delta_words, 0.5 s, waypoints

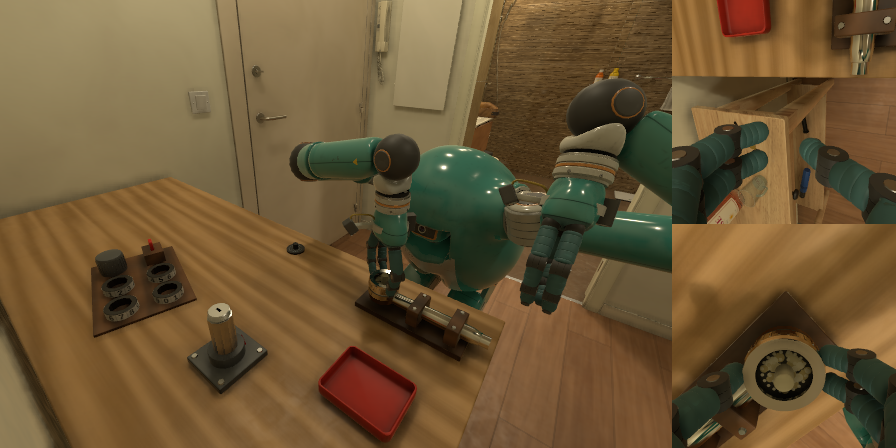R 101 363 475, 1 100 -1, -20 1 98, 53, tips 0 -36 146, 12 33 146, -12 34 147. L 266 254 302, -24 90 -37, 63 43 64, 22, tips 0 20 145, 12 -19 146, -12 -19 146. Base. Camera 430, 1 46 89, 100 -2 0

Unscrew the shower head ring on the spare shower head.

R left 2 down 1 cw 23 open 12t500494500i500507500m500507500 L right 0 close 1t500500501i500500501m500500501 B500500500
